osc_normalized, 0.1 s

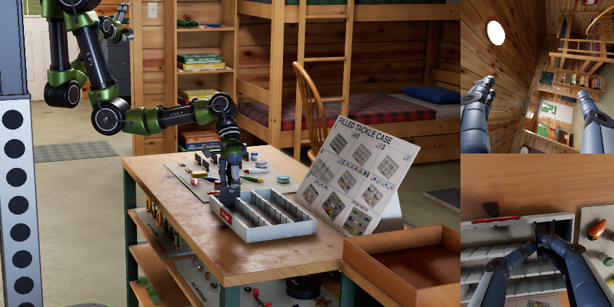R 455 -499 81, 1 6 -100, -1 100 6, 0, tips 0 -8 144, 12 6 146, -12 6 146. L 410 587 478, 64 71 29, 19 22 -96, 126, tips 0 75 145, 12 -74 147, -12 -74 147. Base. Camera -250 -2331 718, 35 90 -26, 93 -36 1

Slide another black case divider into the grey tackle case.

[0.000, 0.001, -0.013, 0.000, 0.000, 0.000, 1.00, 0.000, 0.000, 0.000, 0.000, 0.000, 0.000, 0.000, 0.000, 0.000, 0.000, 0.000, 0.000, 0.000, 0.000, 0.000, -1.00, 0.000, 0.000, 0.000, 0.000, 0.000, 0.000, 0.000, 0.000, 0.000, 0.000, 0.000, 0.000]
